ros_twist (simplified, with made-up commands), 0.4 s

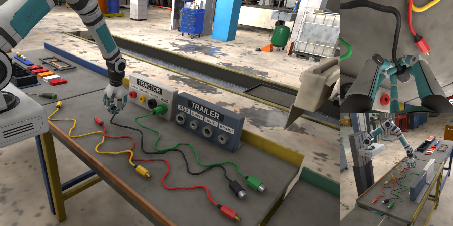R 593 159 919, 6 14 -99, 22 96 15, 37, tips 0 -13 142, 18 -5 144, 23 28 146, -24 20 144, -5 -3 138. Base. Camera -83 -756 1493, 68 57 -46, 67 -74 7

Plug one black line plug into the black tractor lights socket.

twist: {linear: {x: 0.042, y: -0.033, z: 0.037}, angular: {x: -0.03, y: -0.06, z: -0.50}}
gripper: {position: 0.023}
thumb: {thumb_x: 0.000, thumb_y: 0.000, thumb_z: 0.002}
index: {index_x: 0.000, index_y: 0.000, index_z: 0.000}
middle: {middle_x: 0.000, middle_y: 0.000, middle_z: 0.000}
ring: {ring_x: 0.000, ring_y: 0.000, ring_z: 0.000}
little: {little_x: 0.000, little_y: 0.000, little_z: 0.000}
cmd_vel: {linear: {x: 0.000, y: 0.000}, angular: {z: 0.000}}
